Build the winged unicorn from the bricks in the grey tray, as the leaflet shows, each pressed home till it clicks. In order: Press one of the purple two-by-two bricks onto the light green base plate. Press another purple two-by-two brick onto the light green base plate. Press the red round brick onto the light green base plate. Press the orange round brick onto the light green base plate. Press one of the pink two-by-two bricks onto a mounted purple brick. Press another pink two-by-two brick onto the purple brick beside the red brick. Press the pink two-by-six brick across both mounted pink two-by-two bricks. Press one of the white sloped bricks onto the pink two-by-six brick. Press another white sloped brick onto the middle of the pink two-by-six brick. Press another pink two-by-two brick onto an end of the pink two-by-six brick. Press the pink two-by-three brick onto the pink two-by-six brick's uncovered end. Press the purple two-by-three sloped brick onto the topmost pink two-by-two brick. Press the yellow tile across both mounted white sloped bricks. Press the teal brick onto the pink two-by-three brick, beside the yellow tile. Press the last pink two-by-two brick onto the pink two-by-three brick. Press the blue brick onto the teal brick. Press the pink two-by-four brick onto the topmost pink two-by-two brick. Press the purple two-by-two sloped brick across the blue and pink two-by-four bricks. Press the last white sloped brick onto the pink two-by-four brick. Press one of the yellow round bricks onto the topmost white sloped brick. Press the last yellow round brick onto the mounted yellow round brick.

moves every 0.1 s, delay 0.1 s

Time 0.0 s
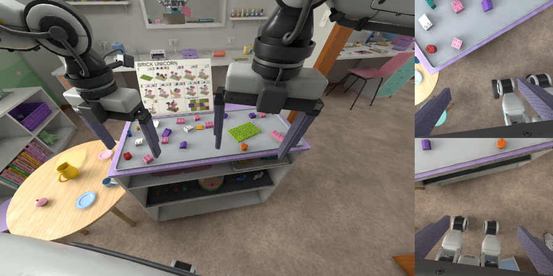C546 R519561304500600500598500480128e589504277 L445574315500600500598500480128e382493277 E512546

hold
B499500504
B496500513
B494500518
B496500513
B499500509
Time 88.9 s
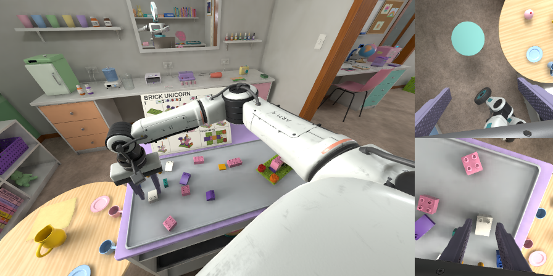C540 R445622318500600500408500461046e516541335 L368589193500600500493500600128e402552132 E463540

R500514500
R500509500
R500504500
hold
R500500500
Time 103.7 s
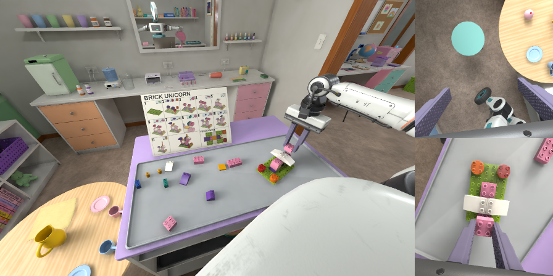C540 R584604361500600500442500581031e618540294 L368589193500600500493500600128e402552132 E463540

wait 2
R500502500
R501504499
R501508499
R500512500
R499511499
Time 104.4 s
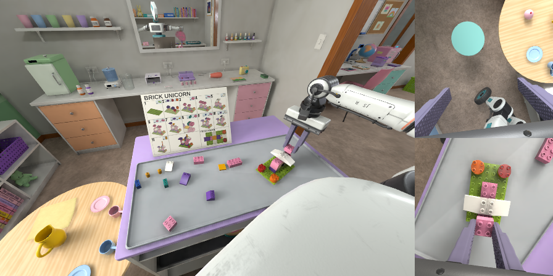C540 R585607361500600500442500581031e618540294 L368589193500600500493500600128e402552132 E463540

R498508499
R499506499
R499506500e500505499
R500506500e500503500
R501507499e500500500
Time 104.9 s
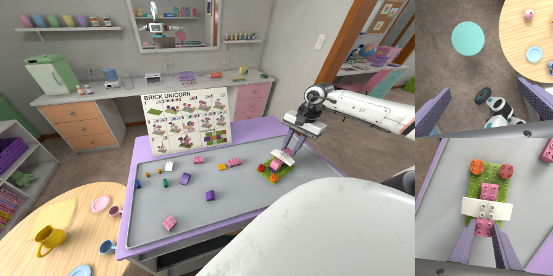C540 R584611361500600501442500581031e619541294 L368589193500600500493500600128e402552133 E463540

R502508499
R503509499
hold
hold
R501504499
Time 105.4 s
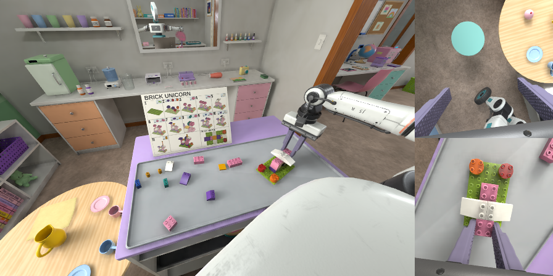C540 R584611361500600501442499581031e619541294 L368589193500600501493499600128e402552133 E463540

R500501500499500499510
hold
hold
hold
hold
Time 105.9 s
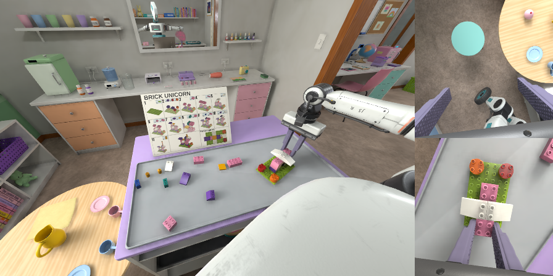C540 R584611361500600500442500581041e618540294 L368588193500600500493500600128e402552133 E463540

hold
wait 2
R500490500
R499480500500501500505
R493475500
R484475500500502500500
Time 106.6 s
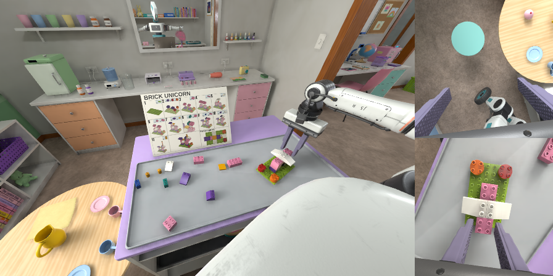C540 R584606361500600500442500582041e618540294 L368588193500600500493500600128e402552133 E463540

R468483501500504500500
R453492502500507500500
R443498503500508500500
R437502503500509500500
R435506502500509501500
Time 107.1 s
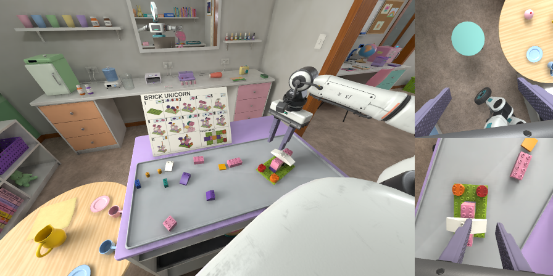C540 R564599361501600500450500587046e613538305 L368589193500600500493500600128e402552133 E463540

R435508502500509501500
R435509502500509501500e462493538
R435510502500509501500e457492536
R435511503500509501500e453494534
R435512503500510501500e451496530
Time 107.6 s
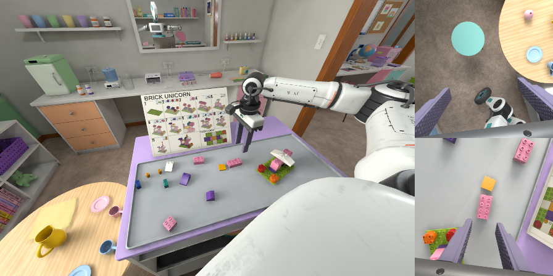C540 R525605363501600500467500594046e588534329 L368589193500600500493500600128e402552132 E463540

R435512503500510501500
R438514502500509500500
R446518502501507501500
R457521502501506501500
R473519501
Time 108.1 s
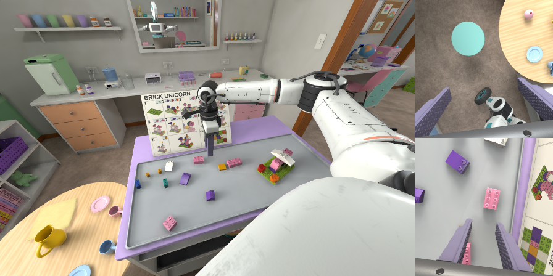C540 R493613364501600500483500599046e561535340 L368589193500600500493500600128e402552132 E463540

R487514501
R496507501501501501500
hold
hold
hold
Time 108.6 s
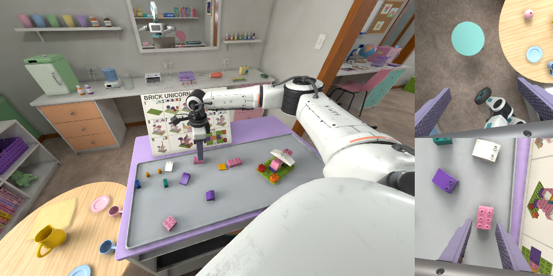C540 R487618364500600500486500599046e557537341 L368589193500600500493500600128e402552132 E463540

hold
R500507500
R500514500
R500518500
R500518500
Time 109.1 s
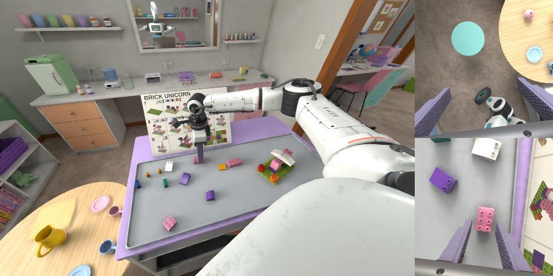C540 R487622364500600500486500599046e557538341 L368589193500600500493500600128e402552132 E463540

R500515500
R500509501
R500504500
hold
hold
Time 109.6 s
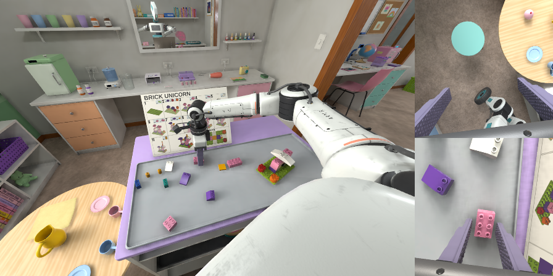C540 R487628364500600500486500599046e556541341 L368589193500600500493500600128e402552132 E463540

R500500500500500500460
R500500500500500500460
R500500500500500500460
hold
R500500500500500500460
R500500500500500500490
R500500500500500500490
R500500500500500500490
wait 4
R501491500
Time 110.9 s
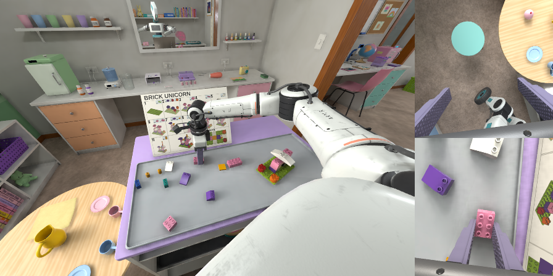C540 R487628364500600500486500599031e556541341 L368589193500600500493500600128e402552132 E463540

R505481500500499500500
R514471498500497500500e517485498
R526466496499495500500e528483495 Le501498498
R541471493499494500500
R553479491499492499500
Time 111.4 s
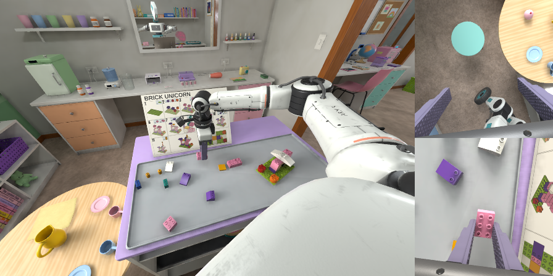C540 R496614363499600500480499598031e569535338 L368589193500600500493500600128e402551132 E463540

R558484491500490499500
R561487490500490499500
R562488490499490500500
R563489490499490499500
R562490490499490499500
